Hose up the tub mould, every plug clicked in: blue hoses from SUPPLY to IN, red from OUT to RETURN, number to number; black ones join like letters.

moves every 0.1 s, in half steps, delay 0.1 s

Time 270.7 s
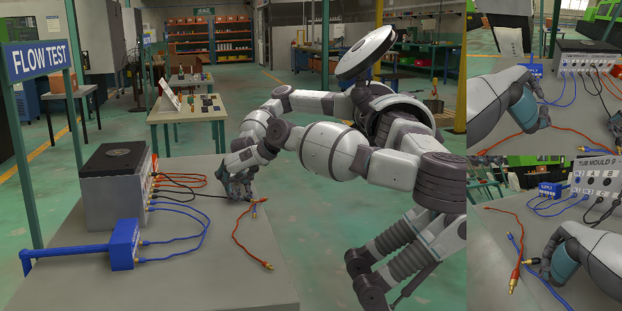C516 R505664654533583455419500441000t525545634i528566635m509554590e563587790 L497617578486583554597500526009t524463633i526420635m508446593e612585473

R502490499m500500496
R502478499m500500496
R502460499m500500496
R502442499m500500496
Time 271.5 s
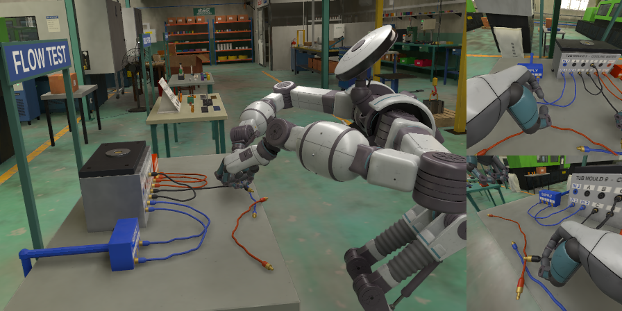C516 R505647654533583455419500441000t525546634i528565635m509554580e565579792 L497617578486583554597500526009t524463633i526420635m508446593e612584473

R502456499m500502499
R500472500
hold
hold
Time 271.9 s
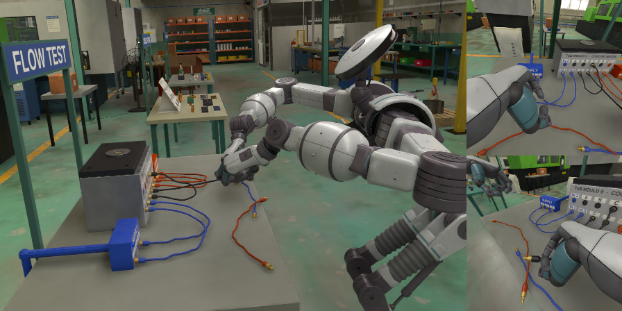C516 R505639654533583455419501441000t525546634i528565635m509556579e566577792 L497617578486583554597500526009t524463633i526420635m508446593e612584473

R502498499
hold
hold
hold
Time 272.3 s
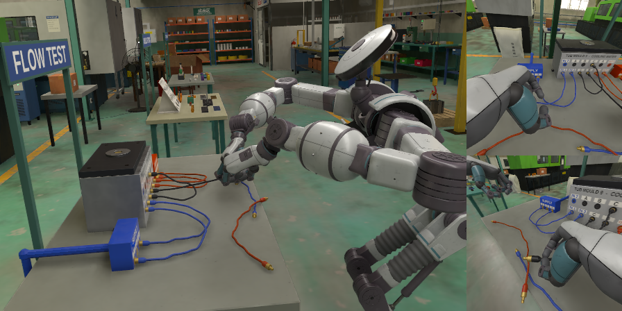C516 R504639654533583455419501441000t525546634i528565635m509556579e566577792 L497617578486583554597500526009t524463633i526420635m508446593e612584473

R503508501
R503518501
R503534501
R502546499
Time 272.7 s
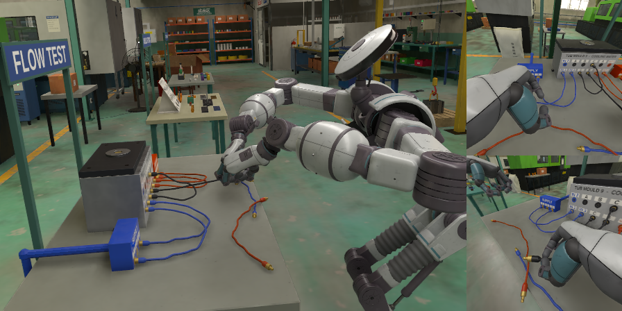C516 R505642654533583455419501441000t525546634i528565635m509556579e566578792 L497617578486583554597500526009t524463633i526420635m508446593e612584473

R502560499e492522496
R503566501e492524494
R503566501499500503500e495524497
R503560501
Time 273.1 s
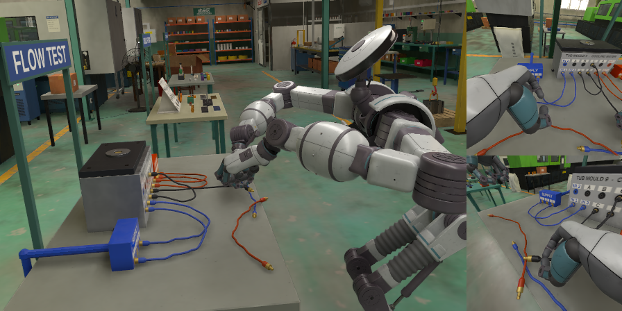C516 R505653654533583455419501441000t525546634i528565635m509556579e565582792 L497617578486583554597500526009t524463633i526420635m508446593e612585473

R503552501
R502540499
R500526500
R500518500
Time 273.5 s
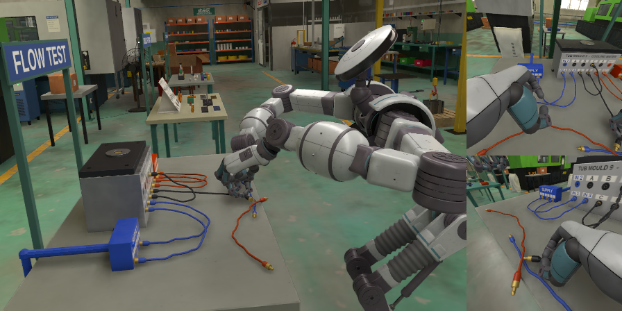C516 R505662654533583455419500441000t525546634i528565635m509556579e563587791 L497617578486583554597500526009t524463633i526420635m508446593e612585473

hold
hold
hold
R502500499
Rt501508494i502493494m500499503
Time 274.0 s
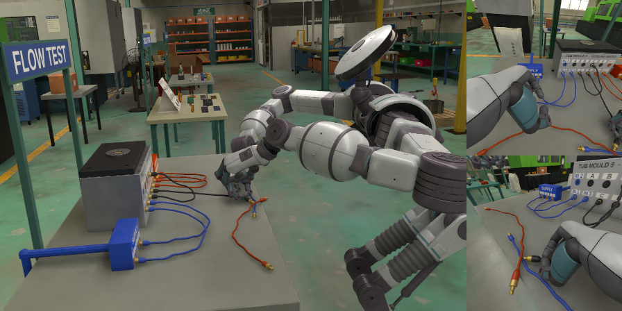C516 R505663654532583455419499441000t525546634i528565635m509556579e563587791 L497617578486583554597500526009t524463633i526420635m508446593e612585473

Rt500495499i499510499m500498509
Rt500485500i498518499m500500510
Rt499482502i497521501m500500508
R501500502i497516501m500500506
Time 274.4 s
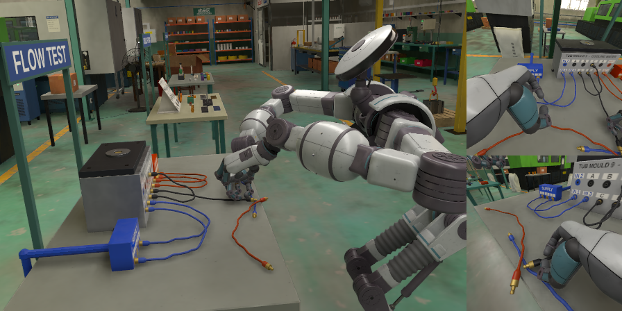C516 R505663654532583455419499441015t525533633i526582635m509555589e563587791 L497617578486583554597500526009t524463633i526420635m508446593e612585473

R501494502t500494500i499507501
R504488505i500502500
R507478508t500500499
R510470511
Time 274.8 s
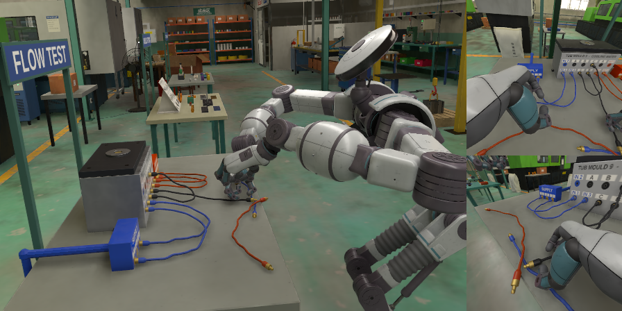C516 R506661655532583455419499441024t524528633i525589635m509554592e565587792 L497617578486583554597500526009t524463633i526420635m508446593e612585473

R511466513e516480511
R511466513
R508474510
R504482507
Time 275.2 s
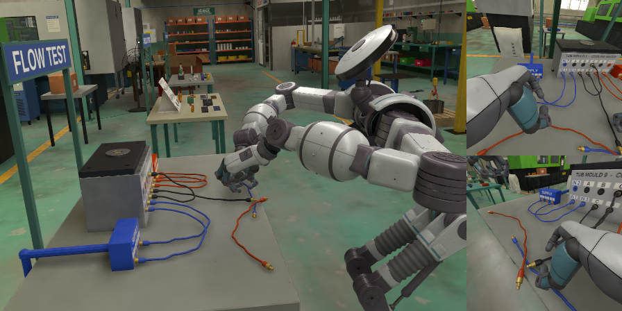C516 R508654658532583455419499441023t524528633i525589635m509554592e568583795 L497617578486583554597500526009t524463633i526420635m508446593e612585473

hold
R501496502
hold
hold
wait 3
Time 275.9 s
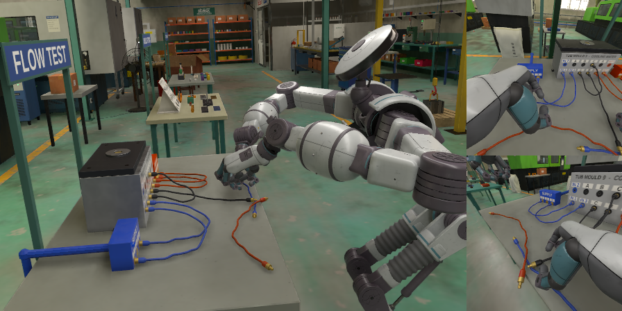C516 R508653658532583455419499441023t524528633i525589635m509554592e569583795 L497617578486583554597500526009t524463633i526420635m508446593e612585473

R497510499500498500500
R494522496500496500500
R491538491499494498500
R487548487501492497500
R487546485502492499500
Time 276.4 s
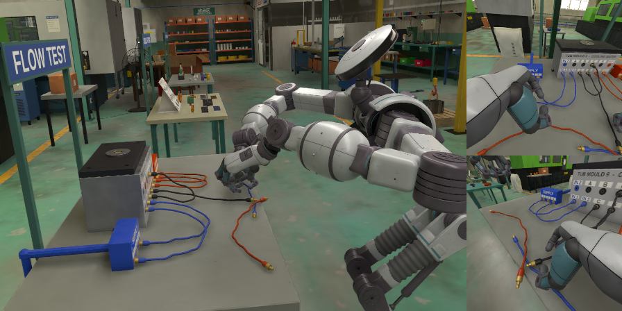C516 R507658657534583456421500439023t524528633i525589635m509554592e566587793 L497617578486583554597500526009t524463633i526420635m508446593e612585473

R489538485e477516482
R492524488e482508485
R496516493e491506492
Re497502497
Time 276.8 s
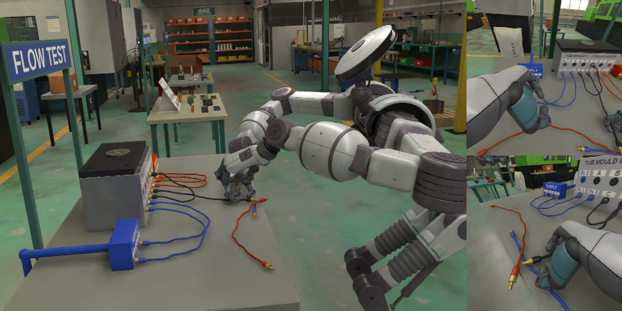C516 R505665654536583458423501436024t525528633i525589635m509554592e562590790 L497617578486583554597500526009t524463633i526420635m508446593e612585473

hold
R499506498498500501500
hold
Rt498501500
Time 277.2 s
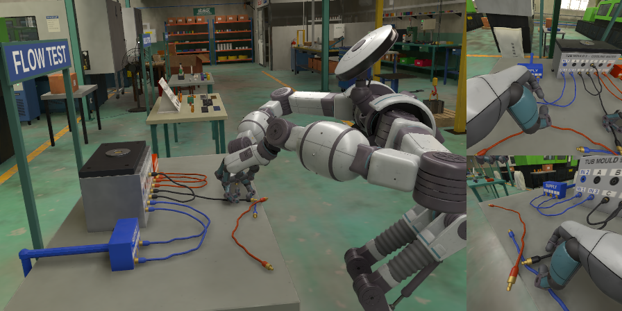C516 R504665654536583458423501436024t525528633i525589635m509554592e562590790 L497617578486583554597500526009t524463633i526420635m508446593e612585473

hold
Rt498504500i500497500
R502506499t499505500i500495500
Rt499501500
Ri501495500
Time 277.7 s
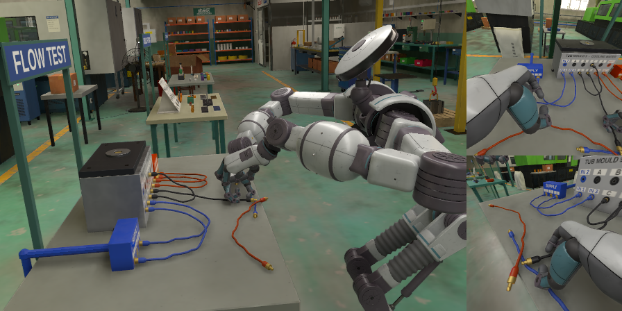C516 R505665655536583458423501436021t525528634i525584635m509554592e562590790 L497617578486583554597500526009t524463633i526420635m508446593e612585473

Ri501495500
Ri501495500
Ri500495500
Ri500495500
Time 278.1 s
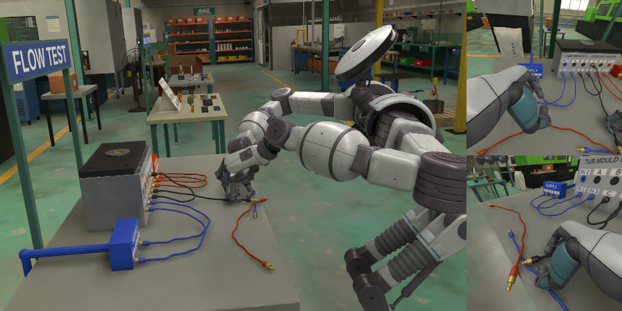C516 R504665655536583458423501436018t525528634i526578635m509554592e562590790 L497617578486583554597500526009t524463633i526420635m508446593e612585473

Ri501495500
Ri501495500
Ri501495500
Ri500495500
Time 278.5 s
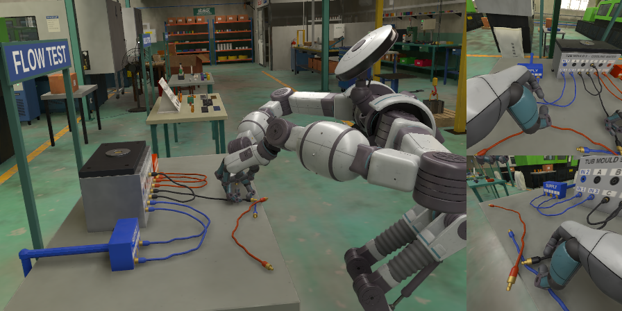C516 R504665655536583458423501436015t525528634i527573635m509554592e562590790 L497617578486583554597500526009t524463633i526420635m508446593e612585473

Ri500495500
Ri500495500
Ri501495500
Ri501495500
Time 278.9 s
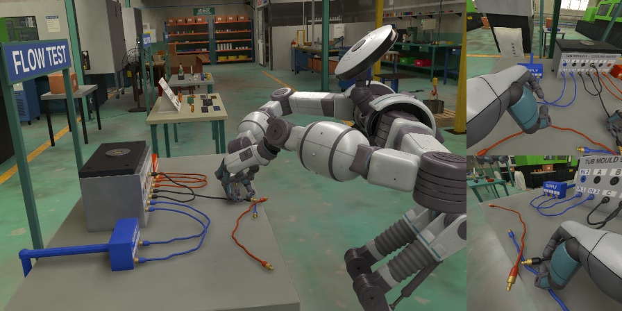C516 R504665655536583458423501436013t526528634i527567636m509554592e562590790 L497617578486583554597500526009t524463633i526420635m508446593e612585473

Ri501495499
Rt499502499i500498499
Rt499508498i501495497m500500498
Rt498501500i500497499m500500501
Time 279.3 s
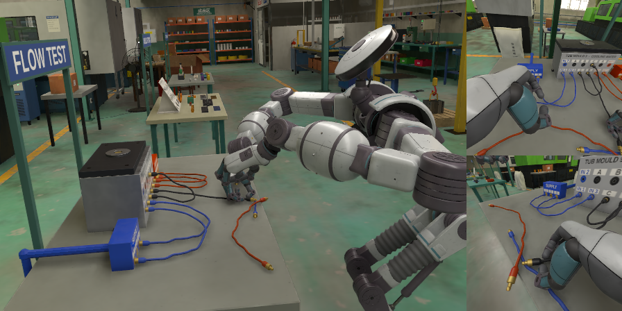C516 R504665655536583458423501436009t526530633i528564635m509554592e562590790 L497617578486583554597500526009t524463633i526420635m508446593e612585473

Rt499506499i501494497m500500499
Rt499511496i502489493m500500497
R502506499t500516495i503485490m500500496
Rt500515495m500500496
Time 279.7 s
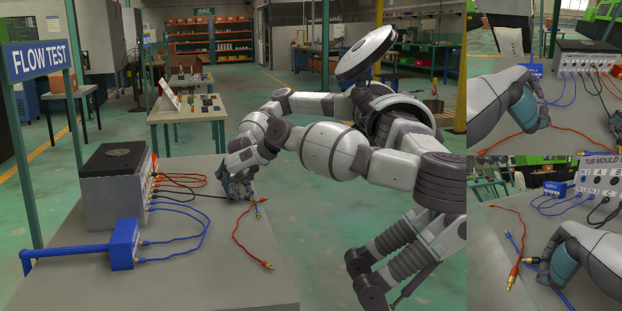C516 R504665654536583457423501436000t526537632i529560633m509554589e562590790 L497617578486583554597500526009t524463633i526420635m508446593e612585473

Rt500513495m500500496
Rt500513495m500500496
Rt500513495m500500496
Rm500500496
